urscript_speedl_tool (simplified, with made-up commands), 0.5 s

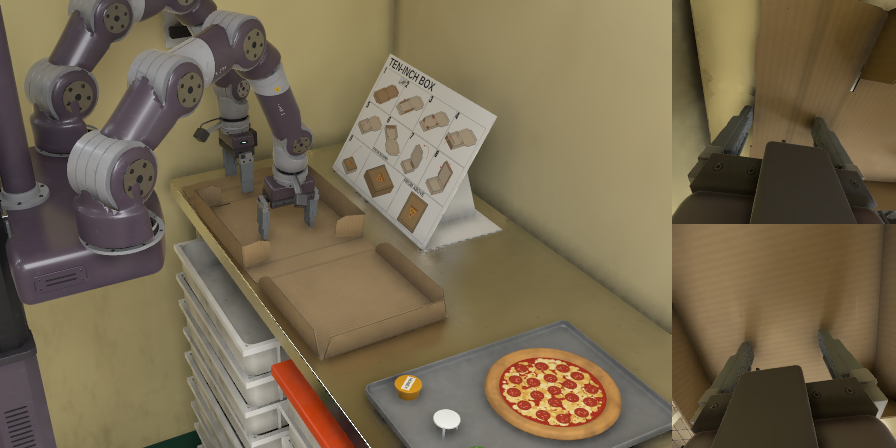R -107 880 1549, -9 98 17, 88 0 47, 94. L -227 882 1765, 2 100 -5, 47 -5 -88, 86. Base. Camera 1788, 0 49 87, 100 0 0

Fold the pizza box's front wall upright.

right: speedl(in_tool([0.001, 0.000, 0.000, 0.00, 0.00, 0.00]), a=5)
right: rq_move(0)
left: speedl(in_tool([-0.001, 0.025, -0.013, 0.38, 0.00, -0.01]), a=5)
left: rq_move(39)
set_base([0.000, 0.001, 0.002])
